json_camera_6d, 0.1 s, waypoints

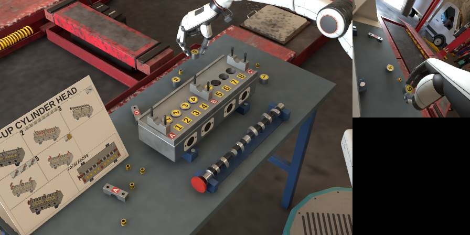R 73 -264 1872, 1 73 68, -100 -4 6, 26, tips 21 41 176, 34 89 178, 8 89 178, -14 59 81, -31 59 72. Base. Camera 1178, 0 -73 -68
{"arm": {"position": [0.073, -0.264, 1.872], "rotation": [-0.065, 0.682, -0.729, -0.998, -0.036, 0.055], "gripper": 0.026, "thumb": [0.021, 0.041, 0.176], "index": [0.034, 0.089, 0.178], "middle": [0.008, 0.089, 0.178], "ring": [-0.014, 0.059, 0.081], "little": [-0.031, 0.059, 0.072]}, "base": [0.000, 0.000, 0.000]}

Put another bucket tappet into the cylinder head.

{"arm": {"position": [0.048, -0.254, 1.832], "rotation": [-0.160, 0.675, -0.720, -0.987, -0.087, 0.137], "gripper": 0.011, "thumb": [0.022, 0.055, 0.173], "index": [0.033, 0.081, 0.176], "middle": [0.009, 0.083, 0.175], "ring": [-0.014, 0.061, 0.080], "little": [-0.030, 0.058, 0.073]}, "base": [0.000, 0.000, 0.000]}
